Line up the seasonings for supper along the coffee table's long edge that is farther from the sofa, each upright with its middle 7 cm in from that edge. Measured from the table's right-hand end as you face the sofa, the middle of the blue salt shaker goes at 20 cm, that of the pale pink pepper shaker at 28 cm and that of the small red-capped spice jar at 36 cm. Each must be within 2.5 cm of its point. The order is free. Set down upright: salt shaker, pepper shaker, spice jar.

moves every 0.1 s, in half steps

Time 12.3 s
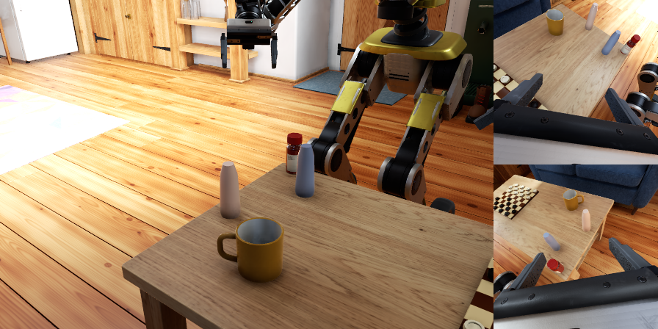C525 R497561519501562422400497496110e507553628 L602574432424565510514502599110e683545486

hold
R512516503502500501500
R529540508504500500500
R545560512507500499500
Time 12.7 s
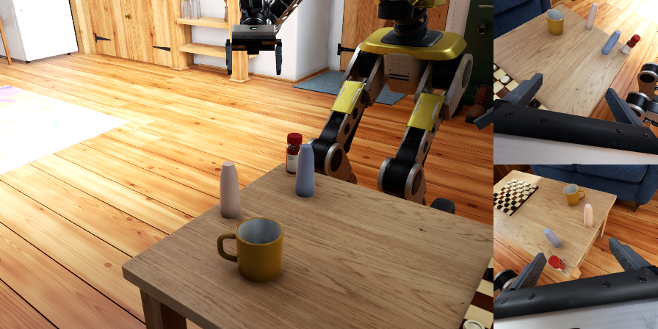C525 R502567520501564423400497496110e509555629 L602574432424565510514502599110e683545487

R550570514509500499495
R552574515510498497500
R554574516510498497491
R554574516512500498500
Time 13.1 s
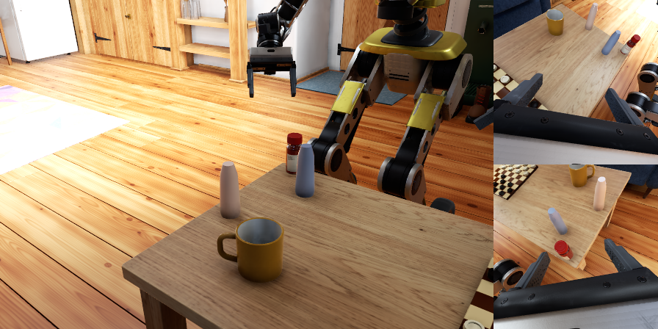C525 R513584523503569428400498495096e519558633 L602574432424565510514502599110e683545486

R554574516512500498496
R549568513509498499500
R543558511507498499500
R529540508
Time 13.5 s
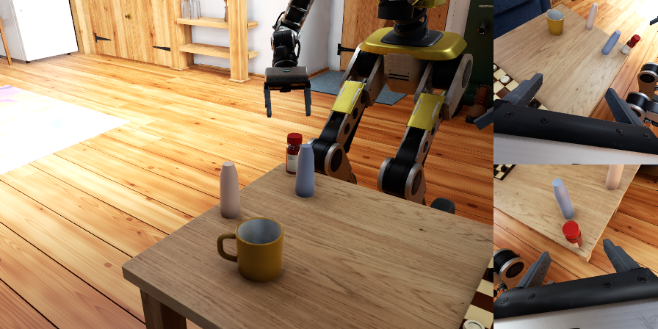C525 R524597525504574432400500494092e528562634 L602574432424565510514502599110e683545486

R513518505
hold
hold
hold
hold
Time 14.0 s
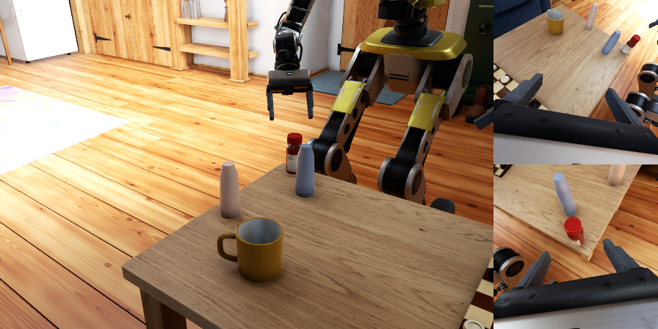C525 R524599526504574432400500494092e530562635 L602574432424565510514502599110e683545486

R501524477
R502548453502500501500
R504560443
R506560444
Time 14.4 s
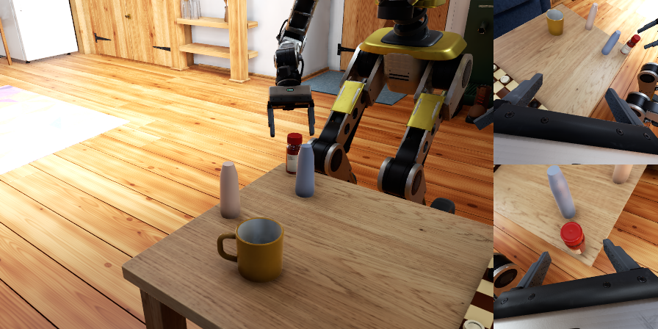C525 R525609516504574433400500494092e532567626 L602574432424565510514502599110e683545486

R503554450
R502548458500502500474
R503538467
R504528476500500500500
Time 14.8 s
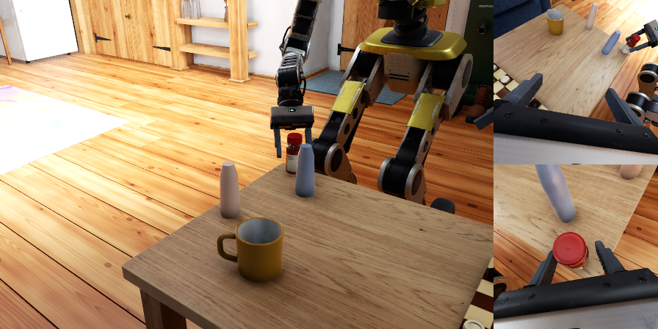C525 R525618507503574433400500495066e534572616 L602574432424565510514502599110e683545487

R501514487
hold
hold
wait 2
R500500500500500500460
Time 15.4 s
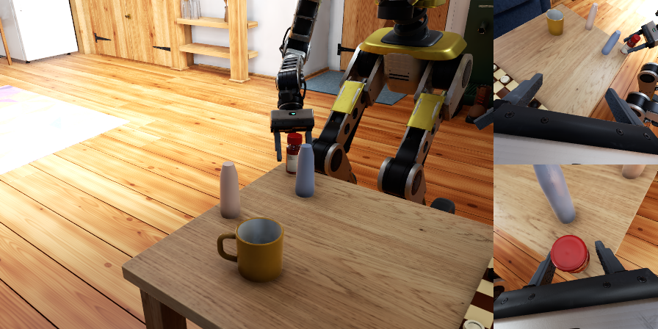C525 R525620506504574433400500495063e534573614 L602574432424565510514502599110e683545486

R500500500500500500460
R500500500500500500460
R500500500500500500490
R500490500500500500490
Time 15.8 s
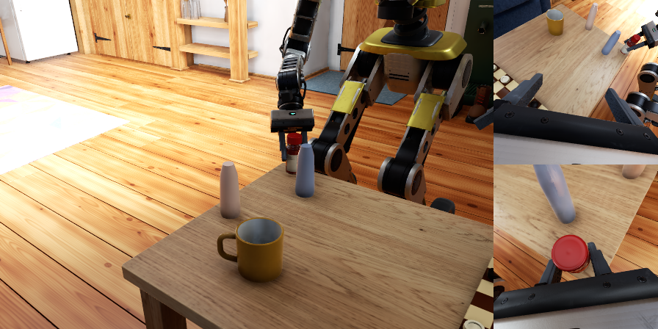C525 R525620506504574433400500494042e534573614 L602574432424565510514502599110e683545486

R500474500500500500490
R498456499
R500444500
R500452500
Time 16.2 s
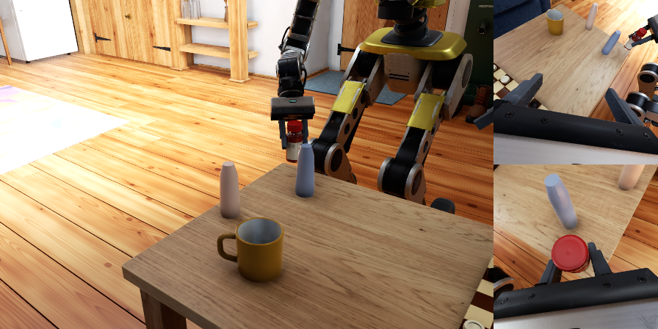C525 R525610506504574433400500494042e533572615 L602574432424564510514502599110e683545486

hold
hold
hold
R500498500
R520492493500496500500
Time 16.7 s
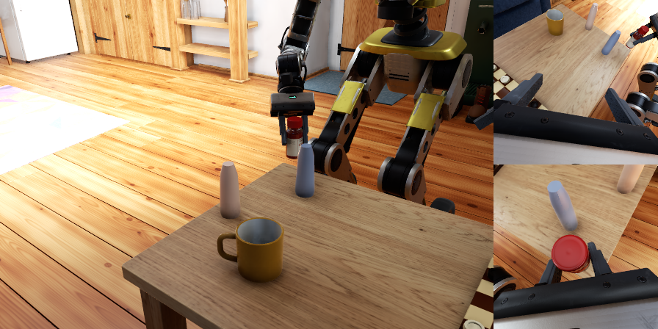C525 R525609506504574433400500494042e533572614 L602574432424565510514502599110e683545486

R557484487500492500500
R584482474500486500500
R592482460500482500500
R589484446500480500500e502512438
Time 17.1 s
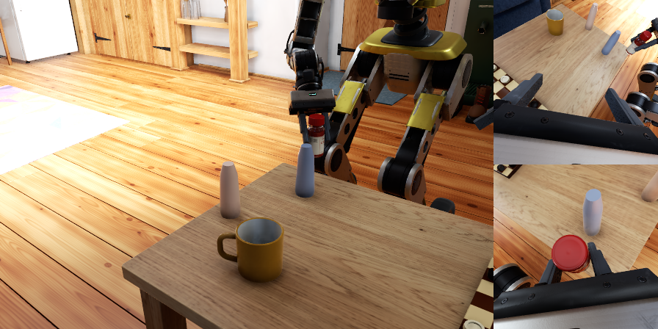C525 R541605500510574434401500485042e538575608 L602574432424565510514502599110e683545486

R584488437498478499500e485508427
R578492431499476497500e489504417
R574494425501476498500e482498406
R569496420500478500500e482490402
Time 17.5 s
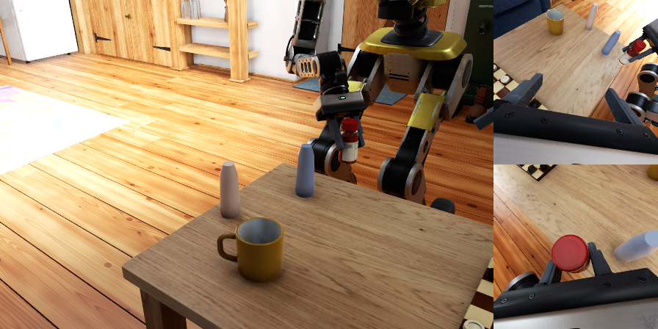C525 R559603485522574436405500468042e535576590 L602574432424565510514502599110e683545486

R564498418500478500500e477480398
R562504417498478499500e472470394
R558512418498480499500e492468399
R553522423501484498500
